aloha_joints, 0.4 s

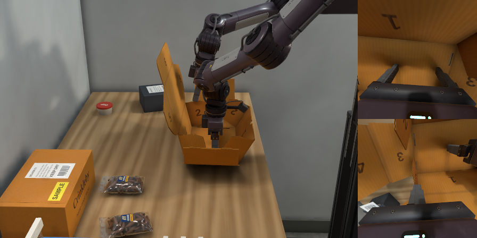R joints 5 35 -27 93 -54 -57 86, 434 -227 901, 22 -1 -98, 4 100 0, 0. L joints 37 -3 -84 46 -51 -40 119, 366 -51 795, 0 0 -100, 4 100 0, 99. Torso joints 946. Base. Camera 408 1242 1501, 5 -90 -42, -100 -5 -2
[0.649, -0.048, -1.462, 0.806, -0.898, -0.702, 2.074, 0.90, 0.096, 0.613, -0.472, 1.623, -0.943, -0.986, 1.509, 0.00, 0.946, 0.000, 0.000, 0.000]

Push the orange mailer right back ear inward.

[0.663, 0.059, -1.390, 1.048, -1.073, -0.799, 2.220, 0.91, 0.032, 0.650, -0.492, 1.684, -0.896, -0.985, 1.519, 0.00, 0.945, 0.000, 0.000, 0.000]
